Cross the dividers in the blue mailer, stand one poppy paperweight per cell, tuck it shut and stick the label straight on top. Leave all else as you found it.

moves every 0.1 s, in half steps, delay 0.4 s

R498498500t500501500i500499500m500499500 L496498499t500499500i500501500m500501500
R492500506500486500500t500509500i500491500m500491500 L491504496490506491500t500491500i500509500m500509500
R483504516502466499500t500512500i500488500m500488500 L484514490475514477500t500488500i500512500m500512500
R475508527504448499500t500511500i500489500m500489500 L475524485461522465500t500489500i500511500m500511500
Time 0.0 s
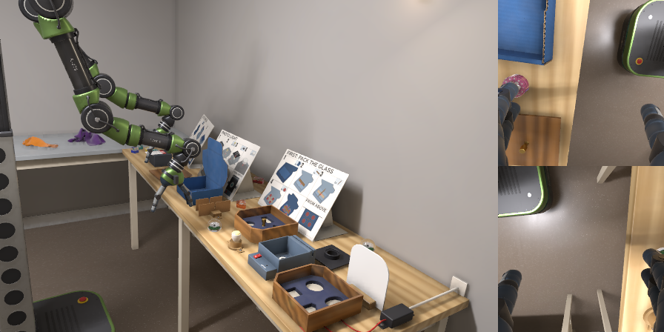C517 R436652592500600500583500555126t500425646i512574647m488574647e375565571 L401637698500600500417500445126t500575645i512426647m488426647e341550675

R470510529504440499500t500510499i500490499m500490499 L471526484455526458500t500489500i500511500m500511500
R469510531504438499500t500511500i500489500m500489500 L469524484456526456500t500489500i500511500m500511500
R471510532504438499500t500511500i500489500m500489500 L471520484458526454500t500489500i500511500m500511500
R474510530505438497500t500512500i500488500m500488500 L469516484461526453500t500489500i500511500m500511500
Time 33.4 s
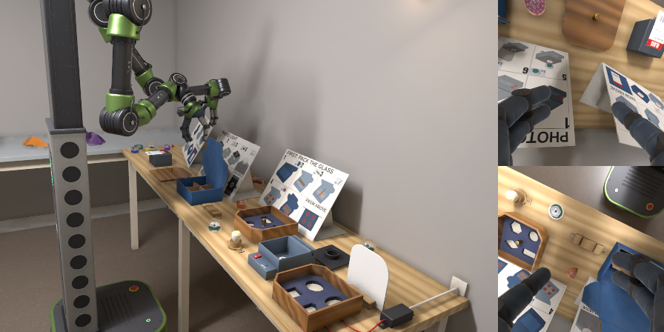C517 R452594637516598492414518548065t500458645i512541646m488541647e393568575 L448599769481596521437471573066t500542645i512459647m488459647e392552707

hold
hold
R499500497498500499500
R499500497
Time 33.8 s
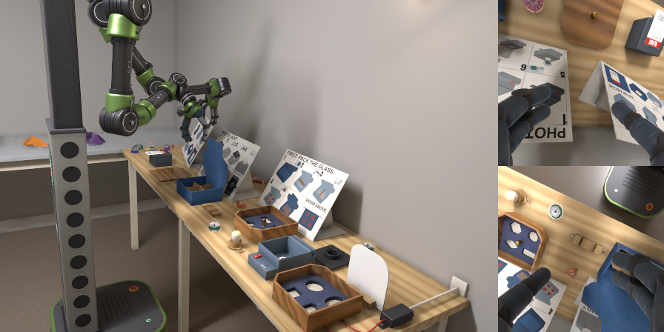C517 R452594637515598492414517548065t500458645i512541646m488541647e393568575 L448599769481596522437471573066t500542645i512459647m488459647e392552707

hold
hold
B500499500
B496493497
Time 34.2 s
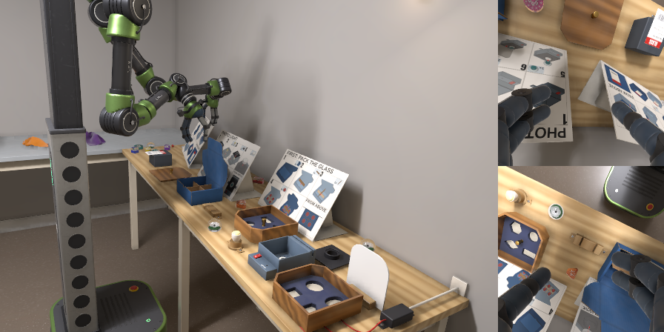C517 R452595637516598491414518548065t500458645i512541646m488541647e393568575 L448599770481596522437471573066t500542645i512459647m488459647e392552707

R498500499 B490482491
B483470485
B477459481
B473452477
B471450475
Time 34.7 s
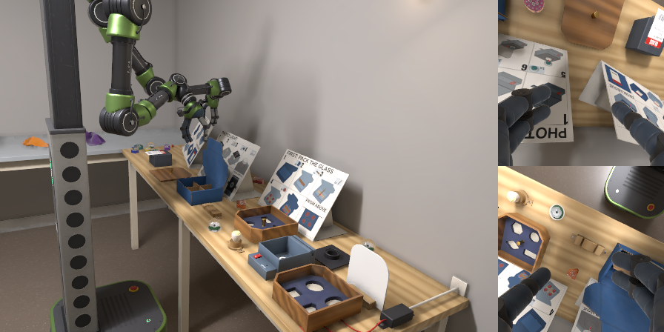C517 R452595636516598491414518548065t500458645i512541646m488541647e393568574 L449599769481596522438472573066t500542645i512459647m488459647e392552705

B472451476
R498498508500500500500 L496502507500500500500 B475455479
B480464483
B486475487
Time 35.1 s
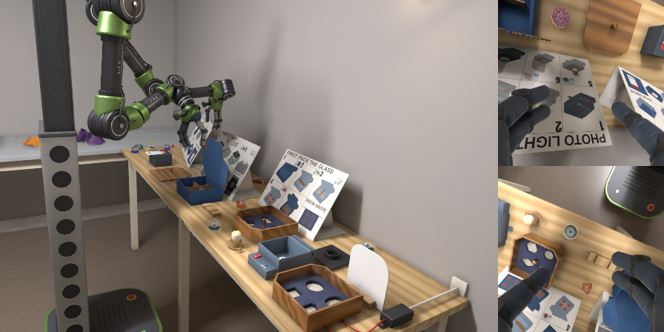C517 R453595611515598490417518553065t500458645i512541646m488541647e390568552 L457599743483596523442472576066t500542645i512459647m488459647e396552683

B493487493
B499495497
B506495497
L500502504 B512490494
